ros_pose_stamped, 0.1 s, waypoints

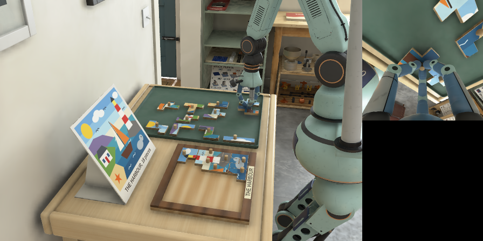R 284 -103 44, 0 0 -100, 43 -90 0, 7, tips 0 -12 146, 9 5 146, -10 6 146. Base. Camera 8 1284 729, 33 -81 -48, -93 -38 -1
pose: {position: {x: 0.2843, y: -0.1035, z: 0.0436}, orientation: {x: 0.976, y: 0.219, z: 0.001, w: 0.000}}
gripper: {position: 0.0069}
thumb: {thumb_x: 0.0000, thumb_y: -0.0124, thumb_z: 0.1458}
index: {index_x: 0.0091, index_y: 0.0047, index_z: 0.1462}
middle: {middle_x: -0.0101, middle_y: 0.0057, middle_z: 0.1459}
base: {forward: 0.0000, left: 0.0000, turn_left: 0.000}

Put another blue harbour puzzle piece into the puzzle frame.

pose: {position: {x: 0.2831, y: -0.0921, z: 0.0656}, orientation: {x: 0.976, y: 0.216, z: 0.005, w: 0.000}}
gripper: {position: 0.0000}
thumb: {thumb_x: 0.0000, thumb_y: -0.0051, thumb_z: 0.1417}
index: {index_x: -0.0021, index_y: -0.0016, index_z: 0.1392}
middle: {middle_x: 0.0000, middle_y: 0.0003, middle_z: 0.1399}
base: {forward: 0.0000, left: 0.0001, turn_left: 0.000}
